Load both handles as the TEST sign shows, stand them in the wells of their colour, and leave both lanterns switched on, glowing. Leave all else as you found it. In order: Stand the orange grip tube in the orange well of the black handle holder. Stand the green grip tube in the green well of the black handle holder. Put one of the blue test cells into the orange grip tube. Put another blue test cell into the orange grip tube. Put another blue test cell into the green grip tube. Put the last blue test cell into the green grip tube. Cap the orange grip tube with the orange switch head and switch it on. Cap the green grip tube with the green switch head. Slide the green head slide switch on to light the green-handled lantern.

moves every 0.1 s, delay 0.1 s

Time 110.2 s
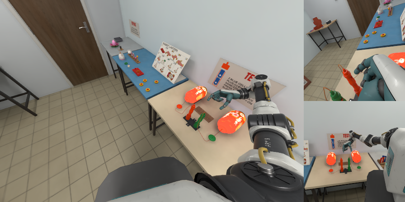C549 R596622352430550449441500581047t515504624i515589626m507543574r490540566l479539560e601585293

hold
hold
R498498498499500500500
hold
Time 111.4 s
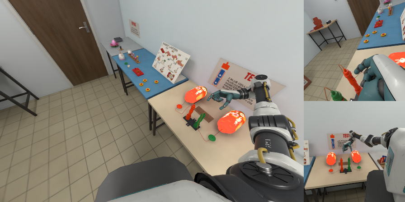C549 R596622352430550449441500581047t515504624i515589626m507543574r490540566l479539560e602585292

hold
hold
hold
hold
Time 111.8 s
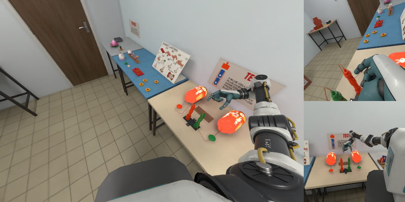C549 R596622352430550449441500581047t515504624i515589626m507543574r490540566l479539560e602585292

done
